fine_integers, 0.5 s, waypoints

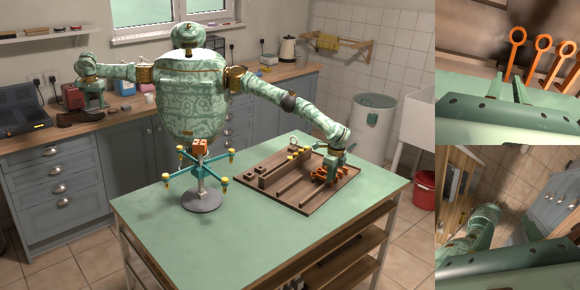R 336 -393 275, -1 0 -100, 1 -100 0, 60. L 411 716 56, 0 0 -100, -85 52 0, 23. Base. Camera 1784 532 904, -86 -20 -47, -22 98 -1
33593,-39337,27454,31387,218,-228,5986,41142,71578,5607,15356,-27366,9,2349,0,0,0

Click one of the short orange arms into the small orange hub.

33573,-39334,27456,31436,237,-97,5986,41239,71614,4482,15600,-27242,56,49,-17,39,-9
